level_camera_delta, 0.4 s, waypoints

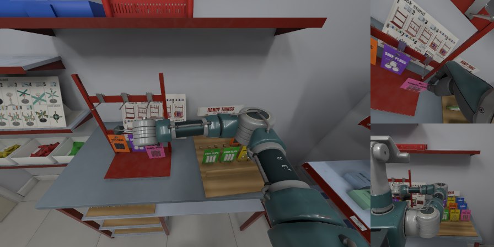R -124 428 394, -3 99 12, 12 -12 99, 0, tips 14 38 125, 17 50 125, 6 44 64, -10 42 58, -22 41 52. Base. Camera 620, 0 63 78, 100 0 0

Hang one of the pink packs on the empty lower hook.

R500501512496501502501t501511496i501496498m500500500r500500500l500500500
